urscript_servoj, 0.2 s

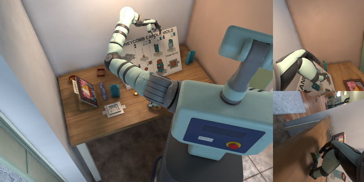R joints 57 -10 -95 63 49 -25 -21, 270 273 3, 44 30 -85, -51 86 3, 21, tips 13 16 91, 14 63 91, 5 37 62. L joints 44 61 -16 72 142 -95 11, 513 323 336, -21 -55 -81, -81 56 -17, 21, tips 13 -16 104, 13 -63 105, 5 -36 62. Torso joints 388. Base. Camera -469 209 1077, 60 14 -79, 23 -97 0
servoj([0.9944, -0.1788, -1.6530, 1.1064, 0.8594, -0.4355, -0.3619]) # right
rq_move(188) # right
set_thumb([0.013, 0.016, 0.091]) # right
set_index([0.014, 0.063, 0.091]) # right
set_middle([0.005, 0.037, 0.062]) # right
servoj([0.7607, 1.0707, -0.2743, 1.2613, 2.4807, -1.6543, 0.1971]) # left
rq_move(189) # left
set_thumb([0.013, -0.016, 0.104]) # left
set_index([0.013, -0.063, 0.105]) # left
set_middle([0.005, -0.036, 0.062]) # left
set_torso([0.388])
set_base([0.000, 0.000, 0.0000])

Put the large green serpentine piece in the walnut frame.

servoj([0.9971, -0.1772, -1.6515, 1.1111, 0.8584, -0.4395, -0.3571]) # right
rq_move(190) # right
set_thumb([0.013, 0.017, 0.090]) # right
set_index([0.013, 0.061, 0.090]) # right
set_middle([0.005, 0.036, 0.062]) # right
servoj([0.7623, 1.0715, -0.2748, 1.2616, 2.4816, -1.6552, 0.1992]) # left
rq_move(190) # left
set_thumb([0.014, -0.016, 0.104]) # left
set_index([0.013, -0.062, 0.105]) # left
set_middle([0.005, -0.036, 0.063]) # left
set_base([0.000, 0.000, -0.0004])
